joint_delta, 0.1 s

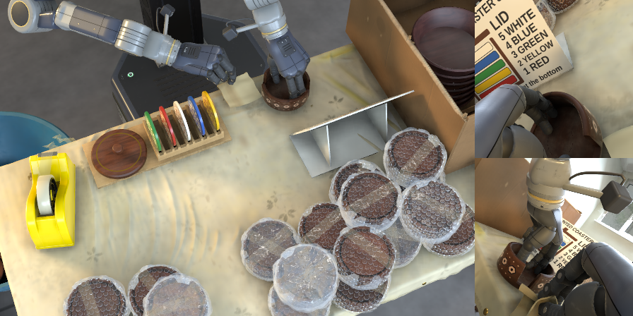R joints 86 41 -104 116 71 -31 -29, 452 -76 54, 38 47 -80, 57 56 60, 0, tips 17 35 125, 24 45 124, 6 45 124, -10 43 55, -22 42 50. L joints -16 32 -18 96 -15 -98 37, 512 29 24, 0 0 -100, -99 -15 0, 42, tips 15 -22 124, 21 -88 126, 5 -70 125, -10 -37 59, -21 -37 55. Torso joints 425. Camera 1363 -508 1408, -46 22 -86, 46 89 -2

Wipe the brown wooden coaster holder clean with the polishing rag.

R500500500500499500501500t500516495i498494498m499495497r500500500l500500500 L523491502514548522423513t500505501i501501499m499494501r500500501l501500500
